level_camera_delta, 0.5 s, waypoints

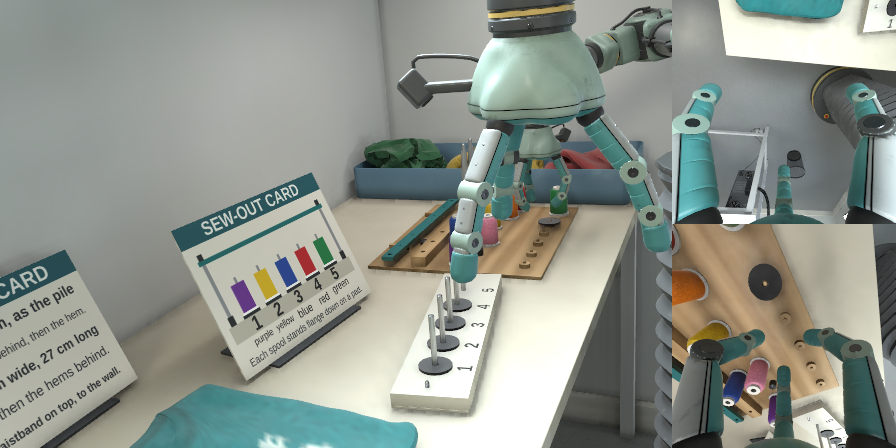R 357 420 1393, 0 100 -1, 11 -1 -99, 52, tips 0 -33 146, 29 17 147, -30 17 146. L 135 184 525, 0 100 0, -13 0 99, 142, tips 0 82 147, 71 -41 147, -71 -41 147. Camera 506, -3 29 96, 99 11 0

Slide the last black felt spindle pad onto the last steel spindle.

R541530561501503500501t500500500i500500500m500500500 L500500500500500500500
